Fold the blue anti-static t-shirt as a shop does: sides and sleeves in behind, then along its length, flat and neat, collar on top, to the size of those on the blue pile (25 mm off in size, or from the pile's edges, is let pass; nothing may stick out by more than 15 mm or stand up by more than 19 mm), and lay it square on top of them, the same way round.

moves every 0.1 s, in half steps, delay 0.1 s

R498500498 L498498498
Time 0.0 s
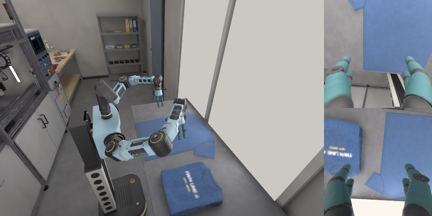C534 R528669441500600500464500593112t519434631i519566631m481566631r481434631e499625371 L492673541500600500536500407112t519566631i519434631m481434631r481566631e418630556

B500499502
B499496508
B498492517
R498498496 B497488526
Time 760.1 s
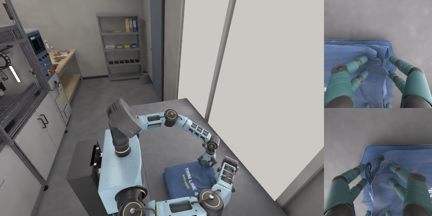C534 R589720371496600499403496476049t519467631i519533631m481533631r481467631e544646313 L579720410497600499597503524047t519532631i519469631m481469631r481531631e513641440

R510500502502500492500 L510500502502500492500
R510500502502500492500 L510500504502500492500
R510500502502500492500 L510500504502500492500
R512500501504500492500 L512500503502500492500
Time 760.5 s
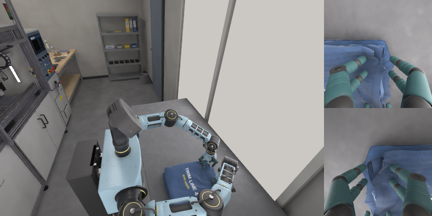C534 R591720371501600500403501476050t519467631i519533631m481534631r481467631e544646313 L581720411501600500597499523050t519533631i519467631m481467631r481533631e514641440

R514500503504500492500m500499500 L512500503502500492500
R514500503502500490500 L514500503502500490500
R516498503502500490500 L516498503502500490500
R518498503502500490500 L518498505502500490500
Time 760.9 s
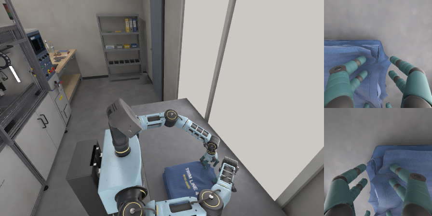C534 R594720372506600501403506476050t519467631i519533631m481534631r481467631e544646313 L584720411506600501597494523050t519533631i519467631m481467631r481533631e514641440

R520498505504500490500 L520496505504500492500
R520498505504500490500 L520498505504500492500
R520496505504500490500 L520496505504500490500i500501500
R520496505502500492500 L520498505502500490500
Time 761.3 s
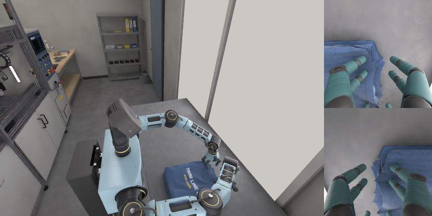C534 R598720373511599503404511476050t519467631i519533631m481533631r481467631e544647314 L588720412511599503597489523050t519533631i519466631m481467631r481533631e514641439

R522496505502500492500m500499500 L522496505502500490500
R522498505502500490500 L522498507502500490500
R522498505502500490500 L522496507502500490500
R520496505502500490500 L520496505502500492500
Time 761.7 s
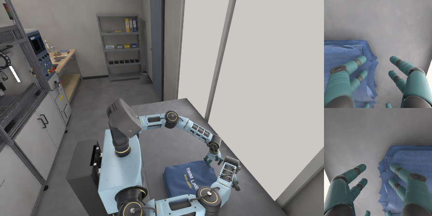C534 R602719374516599504404516476050t519467631i519534631m481533631r481467631e543647316 L593719414516599504596483523050t519533631i519467631m481467631r481533631e514642437

R518496505504500492500i500499500 L518496505504500492500
R516496503504500492500i500498500 L516496503504500492500
R514496503502500492500 L514496503502498492500
R512492501 L512492503
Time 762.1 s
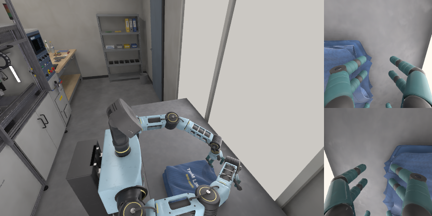C534 R606719375521598505405521477051t519467631i519534631m481533631r481467631e543648318 L596719414521598505595479523050t519533631i519467631m481467631r481533631e515643436

R510488502502500494500 L508488504502500494500
R508486502i500498500 L506486502
R506484500502500496500i500497499 L506484502502500496500
R504484500 L504484500
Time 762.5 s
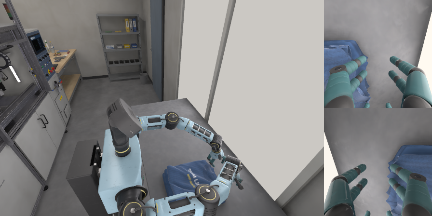C534 R608717376523597506406524477050t519467631i519534631m481533631r481467631e542647319 L599717415524597506594476523050t519533631i519467631m481467631r481533631e515642435

R502482498500500496500 L502482500500500496500
R498480498i500500501 L498480500500500498500
R496476498i500501501 L496476500
R492472498500500500500 L492470498
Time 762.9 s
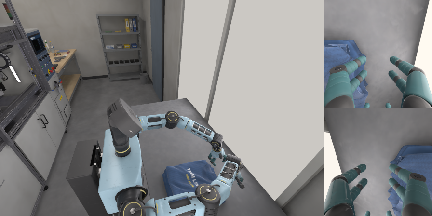C534 R609714376525597506406526477048t519467631i519532631m481533631r481467631e543646318 L599714415525597506594474523050t519533631i519467631m481467631r481533631e515641435

R490466496500500502500i500501500 L490466496500500502500
R486462497 L488462497
R484462495500500502500 L484462497
R482462495500500504500e504476492 L482462497498500504500
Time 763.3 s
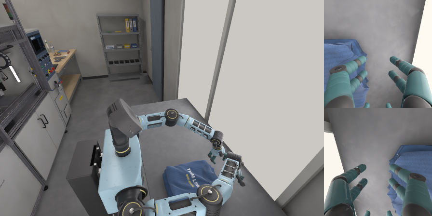C534 R608709375524597506406525477049t519467631i519533631m481533631r481467631e543643316 L598709415524597506594475523050t519533631i519467631m481467631r481533631e515637437

R480460493498500506500 L480460495498500506500
R476462493498500508500 L476462495498500508500
R474462493498500508500 L474462493498500508500
R472466493498500508500 L470466493498500508500
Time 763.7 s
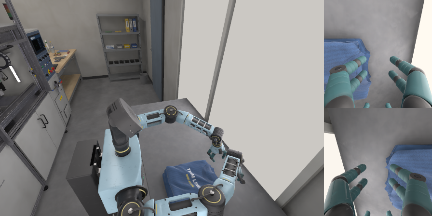C534 R604702375521598505405522477050t519467631i519533631m481533631r481467631e544638313 L595702414521598505595478523050t519533631i519467631m481467631r481533631e513633439

R470466491498500508500 L470466491498500508500
R470470491496500508500 L470470493498500508500
R470474491496500508500 L470474493498500508500
R472478491498500508500 L472478493498500506500
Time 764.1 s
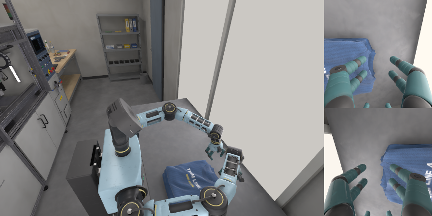C534 R600697373517598504404517476050t519467631i519533631m481533631r481467631e544635310 L590697413517598504596483524050t519533631i519467631m481467631r481533631e512629442

R474482493 L474482495498500506500
R482488495 L482488497
hold
hold
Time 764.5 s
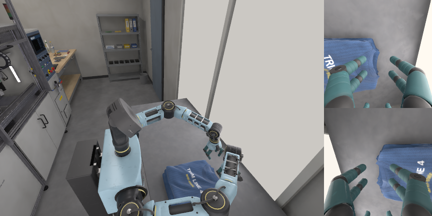C534 R596694372514599504404515476050t519467631i519533631m481533631r481467631e544634307 L586694412514599503596486524050t519533631i519467631m481467631r481533631e511627444

hold
hold
hold
R480502493498500502500t500488500i500512500m500512500r500488500 L478500495t500512500i500488500m500488500r500512500
R459504486t500476500i500524500m500524500r500476500 L459504490500500502500t500524500i500476500m500476500r500524500
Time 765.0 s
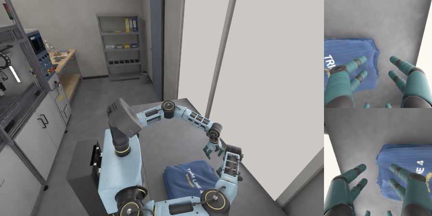C534 R596694373514599504404514476050t519467631i519533631m481533631r481467631e545634307 L586694412514599503596486524050t519533631i519467631m481467631r481533631e511627444

R439506479498500504500t500470500i500531500m500531500r500469500e500490458 L439506487t500530500i500469500m500469500r500531500
R429506473 L427506484498500504500m500477500e478484533
R419508472500500504500m500513499 L417508482498500504500e476480533
R412510470498500506500 L409508480498500506500
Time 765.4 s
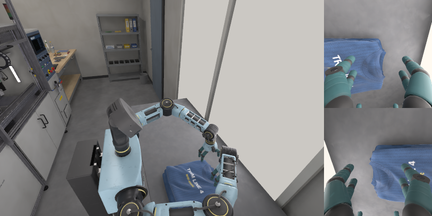C534 R588695370513599503404513476109t519437631i519562632m481561632r481438632e545632301 L578695410513599503596487524108t519563631i519439632m481439631r481561631e507625449

R410510468498500506500 L407510481498500506500
R410510468498500506500 L407510479498500506500
R412510470498500506500 L409510480498500506500
R417510472498500508500e492496462 L415510482498500506500
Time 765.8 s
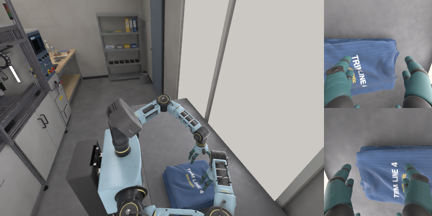C534 R573697365511599503403511476112t519434631i519566631m481566631r481434631e544631291 L562697407511599502597489524112t519566631i519434631m481434631r481566631e502621456

R427510474 L425508484498500506500
R439508479498500506500 L437506485498500506500
R461504486 L459504490
R480502493
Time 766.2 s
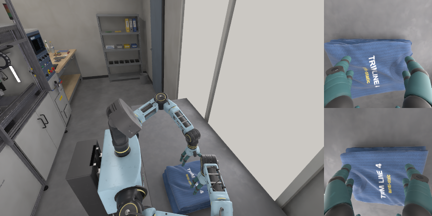C534 R560698360508600502403508476112t519434631i519566631m481566631r481434631e542630285 L549698404508600501597492524112t519566631i519434631m481434631r481566631e498620460

hold
hold
hold
R492502498 L504504500
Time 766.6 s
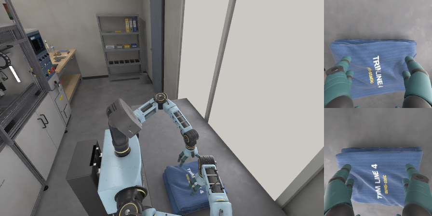C534 R557699360507600502403507476112t519434631i519566631m481566631r481434631e542631284 L547699403507600501597493524112t519566631i519434631m481434631r481566631e498620460

R486508497500500502500 L508508500500500502500
R480514497 L514514501500500504500
R478520497498500504500 L518518501
R476522497 L518522501498500504500
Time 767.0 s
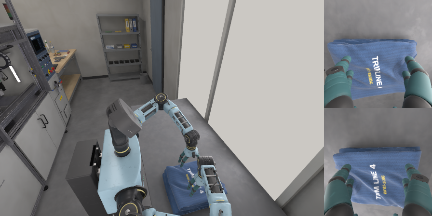C534 R556700359506600502403506476112t519434631i519566631m481566631r481434631e542631284 L548700403506600501597494524112t519566631i519434631m481434631r481566631e499621459

R476526495498500504500 L518526501498500504500
R476528495 L518528501498500504500
R476530495500500504500 L518530501498500504500
R478530497500500504500 L518530501498500504500
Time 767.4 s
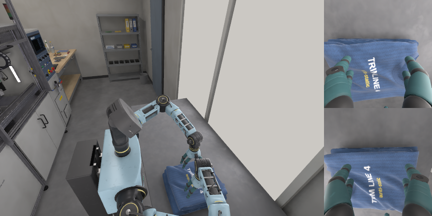C534 R552705359504600501403504476112t519434631i519566631m481566631r481434631e542633284 L552705404503600500597497524112t519566631i519434631m481434631r481566631e502625457

R480532497498500506500 L516532501500500504500
R482532499 L512532501500500504500
R486532499 L510532500500500504500
R488534499500500502500 L508532500
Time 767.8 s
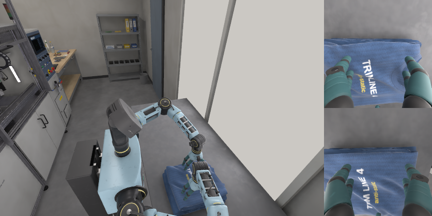C534 R548710358501600500403501476112t519434631i519566631m481566631r481434631e543636284 L555711404499600500597501524112t519566631i519434631m481434631r481566631e505628455

R490532498 L506532500
R490530498e502512506 L504530500500500500500
R492528498e502510504 L502528500
R494526498e502508506 L502524500498500500500
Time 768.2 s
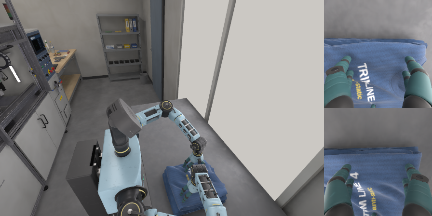C534 R547716358500600500403500476112t519434631i519566631m481566631r481434631e543639285 L556716404498600500597502524112t519566631i519434631m481434631r481566631e506632453

R496522500 L500522500
R498514500
L498506500
hold
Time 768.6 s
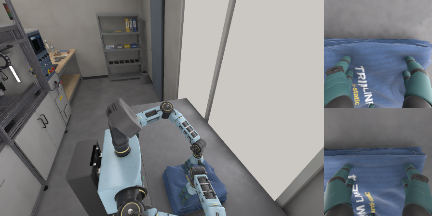C534 R546720358500600500403500476112t519434631i519566631m481566631r481434631e543640286 L557720404497600499597503524112t519566631i519433631m481434631r481566631e507634452

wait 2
R498500500
Li500501501
Lt499501500
Rt499499500i500499500
hold
Ri500499499
Li500502500
Rt500501500 Lt500499500m500501500
hold
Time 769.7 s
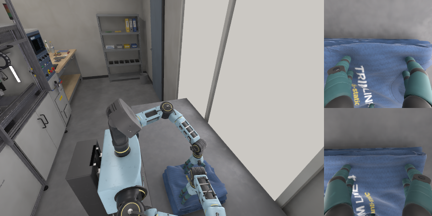C534 R546720358500600500403500476112t518433631i519566630m481566631r481434631e543640286 L557720404497600499597503524112t518567631i519434631m481434631r481566631e507634453

hold
Ri500500501 L500500500t501500500
L502500502
R498500498 L504500504
L506500504
L506500506
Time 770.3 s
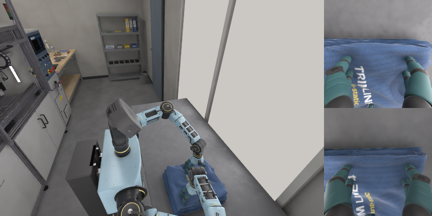C534 R546720358500600500403500476112t518434631i519566631m481566631r481434631e543640286 L557720404497600499597503524112t519566631i519434631m481434631r481566631e507634452

R498500498 L508500506m500501501
L508502506
R496502496t501500500 L508502506
L508500506i500500501
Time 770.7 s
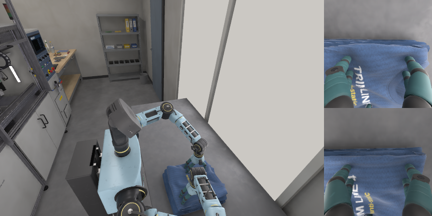C534 R546720358500600500403500476112t518434631i519566631m481566631r481434631e543640286 L559720405497600499597503524112t519566631i519434631m481434631r481566631e507635452

L506500506
R498500498 L506500504i500501501
L504500504
hold
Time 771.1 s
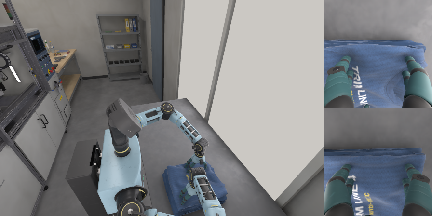C534 R546721357500600500403500476112t519434631i519566631m481566631r481434631e543640285 L560721406497600499597503524112t519566631i519433631m481434631r481566631e508635452

Lt499500500i500502501
Rm500501500
Li500502500m500501500
hold
Li500502500
Rt499500501
L498492500t501501499
L496478498
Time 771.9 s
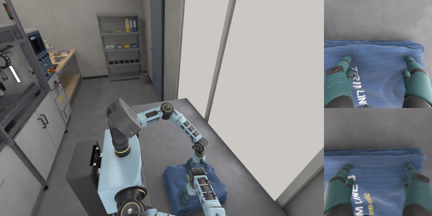C534 R546721357500600500403500476112t519434631i519566631m481567631r481434631e543640285 L561721406498600499597503524112t518566631i519434631m481434631r481566631e508635452

Rm500499500 L492464498e496474502
Rr500501500 L486456495502500498500i500499500m500499500e492470506
R498500498t500500499 L476452491t500500501e489468511
L463450488502500498500e483468517
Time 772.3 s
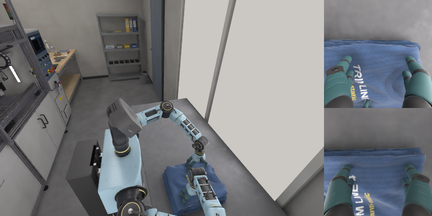C534 R546721357500600500403500476112t518434632i519566631m481566631r481434631e543640285 L560716406498600499597502524112t519567630i519435631m481434631r481566631e507632453

Rt501500499i500501500 L451458484500500498500t500499501
L443472481
L437484479
L433494477500500500500
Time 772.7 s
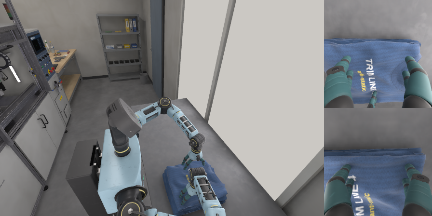C534 R546721357500600500403500476112t519434631i519566631m481566631r481434631e543640285 L553708404500600500597500524112t519566631i519434631m481433631r481566631e503626456

L435498477
L439500479
L451504484
L463514488
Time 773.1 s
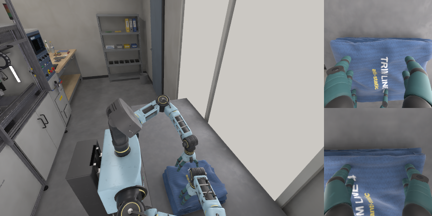C534 R546721357500600500403500476112t519434631i519566631m481566631r481434631e543640285 L542708400501600500597499524112t519566631i519434631m481433631r481566631e501624458

Rr500499500 L478516493
L488512497
Rt500501501
hold
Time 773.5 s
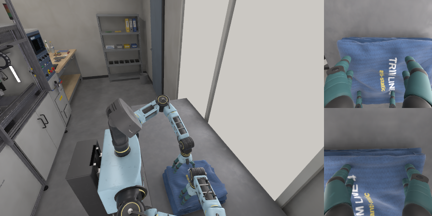C534 R546721357500600500403500476112t519434631i519566631m481566631r481434631e543640285 L537710398500600500597500524112t519566631i519434631m481433631r481566631e501625459

Rr500501500
hold
Ri500500499
Rm500501500
L498502498
Rt499500500 L496506498
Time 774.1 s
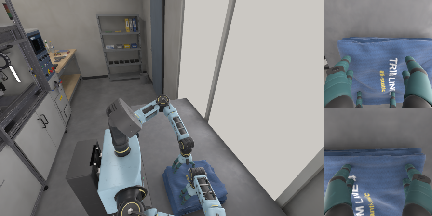C534 R546721357500600500403500476112t519434631i519566631m481566631r481434631e543640285 L537710398500600500597500524112t519566631i519434631m481433631r481566631e501625459

L496512498
Ri500500501m500499500 L496516500
L496518500
L494520500
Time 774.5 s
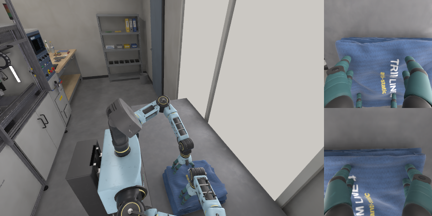C534 R546721357500600500403500476112t518434631i519566631m481566631r481434631e543640285 L537712398500600500597500524112t519566631i519434631m481433631r481566631e501626459

Rt501500499 L494522500
L494522498502500498500
L494522498e508504492
L494522498
